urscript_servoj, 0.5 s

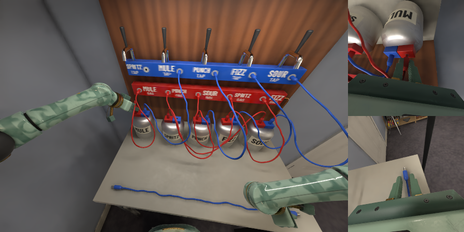R joints 70 59 -131 126 93 -137 59, 195 -441 51, -12 -79 -60, -99 15 1, 21. L joints 76 44 -76 86 87 -59 24, 630 205 201, 51 -35 -78, 55 83 -1, 14. Torso joints 375. Base. Camera 135 -2 616, 72 -1 -69, -2 -100 0
servoj([1.2283, 1.0346, -2.2777, 2.1963, 1.6274, -2.3863, 1.0351]) # right
rq_move(207) # right
servoj([1.3181, 0.7737, -1.3342, 1.4927, 1.5221, -1.0262, 0.4167]) # left
rq_move(222) # left
set_torso([0.375])
set_base([0.000, 0.000, 0.0000])

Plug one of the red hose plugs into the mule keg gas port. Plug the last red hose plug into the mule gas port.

servoj([1.2337, 1.0308, -2.2777, 2.1973, 1.6390, -2.3917, 1.0385]) # right
servoj([1.2749, 0.7522, -1.3396, 1.4496, 1.4888, -0.9812, 0.3838]) # left
rq_move(255) # left
